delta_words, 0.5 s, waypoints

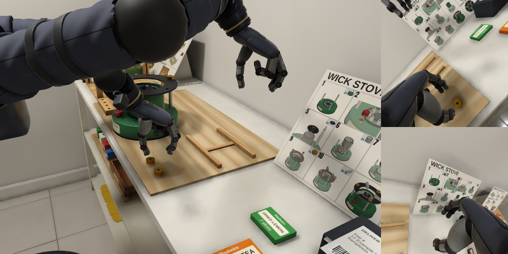R 163 218 694, 0 100 1, 99 0 -13, 56, tips 15 11 124, 24 82 125, 6 82 126, -10 40 66, -21 39 60. L -77 393 678, -1 100 0, -97 -1 -24, 43, tips 15 -18 125, 23 -76 126, 7 -76 126, -10 -40 66, -21 -39 59. Base. Camera 479, 1 43 90, 100 -2 0

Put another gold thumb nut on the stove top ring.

R up 1 away 1t500500500i500500500m500500500l500500500 L down 45 near 1 ccw 1 tipright 1 close 1t500500500i500500500r500500500l500500500 B500500500
